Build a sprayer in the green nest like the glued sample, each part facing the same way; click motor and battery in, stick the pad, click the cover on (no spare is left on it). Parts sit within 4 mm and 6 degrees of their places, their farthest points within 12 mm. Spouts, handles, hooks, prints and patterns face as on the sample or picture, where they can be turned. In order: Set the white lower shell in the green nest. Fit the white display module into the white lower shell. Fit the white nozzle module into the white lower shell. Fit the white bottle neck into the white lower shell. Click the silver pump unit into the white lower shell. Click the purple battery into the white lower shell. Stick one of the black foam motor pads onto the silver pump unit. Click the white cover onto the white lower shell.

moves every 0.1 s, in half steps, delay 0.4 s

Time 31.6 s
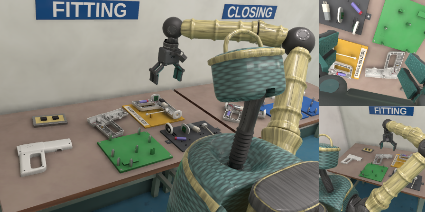C527 R521626569499600500416499446112e639562542

hold
R494506503500494500500
R483514509500484500500
R468528516501468498500
R452540523501454498500
R441550531501444498500e444536546
R436556535502438501500e441542551
R432560537502434501500e437544549
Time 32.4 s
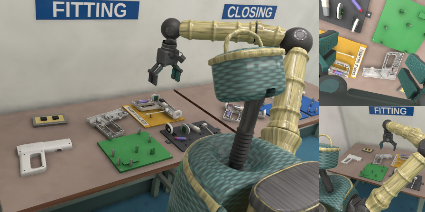C527 R518629571500600500423500436112e635563545

R432558535502434501500e436544544
R433558533503436499500e438546540
R433556536503436502500e439548539
R433558536503434502500e439548534
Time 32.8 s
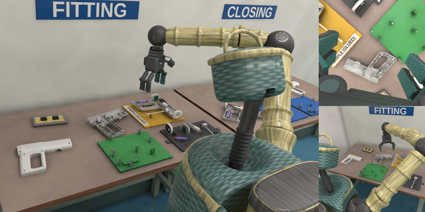C527 R502642579500600501465501406112e622572555

R433558536502434501500e438552531
R432558535502434501500e439554530
R433558536503434502500e440554528
R437554533502438504500e445550524
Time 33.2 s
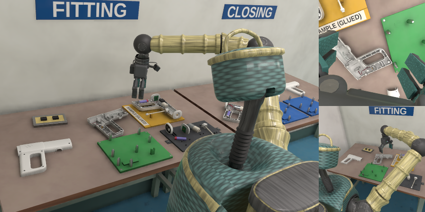C527 R490653586500600502508502400112e608582563

R445548528502446504500e452546519
R461538519503460502500e467536513
R480530511502474501500
R490516506501486503500
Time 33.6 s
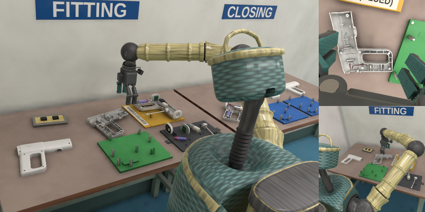C527 R474667594498600502557503418112e595593569

hold
hold
R501498498500500500500
hold
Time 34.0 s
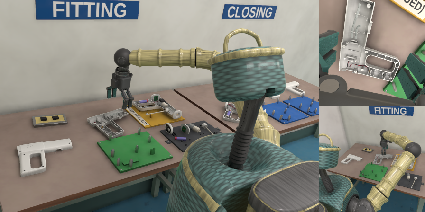C527 R470673596496600503571505429112e589600571

R496500502500500500476
R486500513
R474504525
R468516532
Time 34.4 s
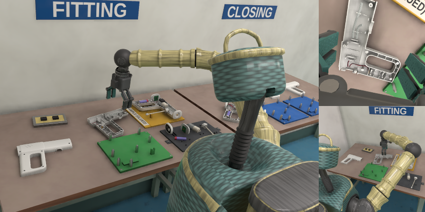C527 R470672596496600503571505430112e590600571

R469528530
R479542520502498501500e477530508
R492550509e492528509
R498556503e497528510
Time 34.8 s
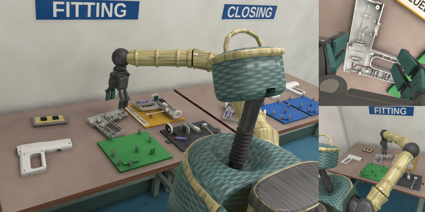C527 R464675602496600502571504430088e584601571

R497554501
R496548500
R497536501
R500526500
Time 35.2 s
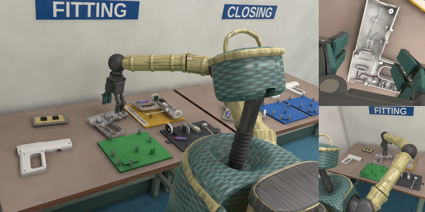C527 R462686604496600503571505430088e580607573

R500522500
R498512499
hold
hold
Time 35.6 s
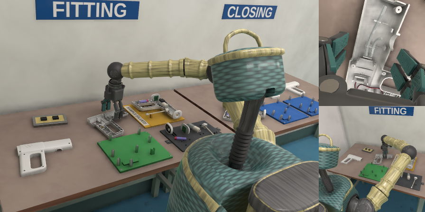C527 R462693604496600503571505430088e579611574

hold
R500500500500500500472
hold
hold
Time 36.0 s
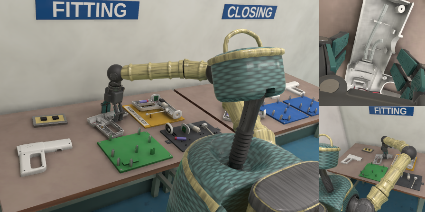C527 R462694604496600503571505430088e579611574

hold
hold
hold
hold
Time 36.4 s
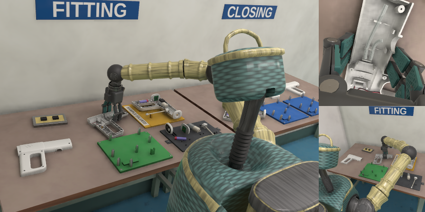C527 R462694604496600503571505430064e579611574

hold
R499478497
R499452497e509484496
R504424493500502500500e511472493
R509414484e518462489
R523432460498506499500
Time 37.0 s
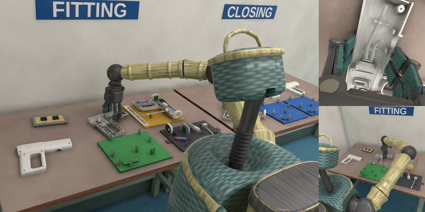C527 R462694604496600503571505430064e579611574

R541462433498510499500
R551484414498512499500e557464493
R556494406498512496500e556470495
R557500401496512495500e552472493
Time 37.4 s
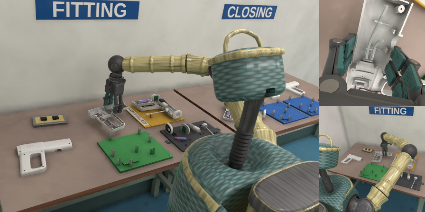C527 R463679602496600503570505429063e583603572

R558500399496512495500e549470491
R559500400495512497500e547472490
R557500404495514497500e544474488
R552506410496512495500e535480490
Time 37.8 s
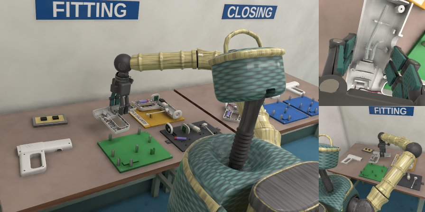C527 R474675583497600503564504423063e595595570

R545512422498510496500e527484493
R529520450
R512526479498504499500
R503520495
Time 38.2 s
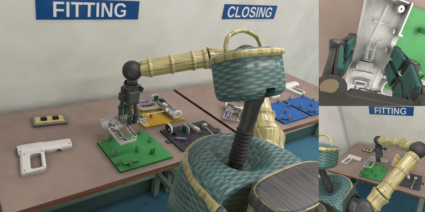C527 R488676560500600501555501417063e605589568

R499508497
hold
hold
R499500502498500499500
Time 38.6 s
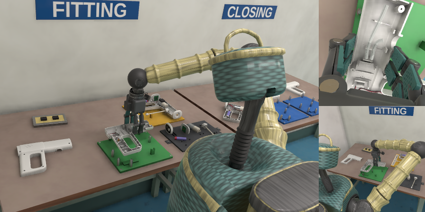C527 R492681554501600501552500415063e606589567

R499504502497500498500
R498506499495502497500
R498508499
R498510499
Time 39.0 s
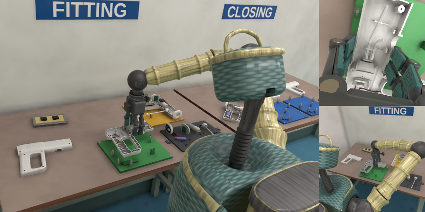C527 R492681554501600500552500415063e606589567

R500510500
R500510500
R498510499
R498512499
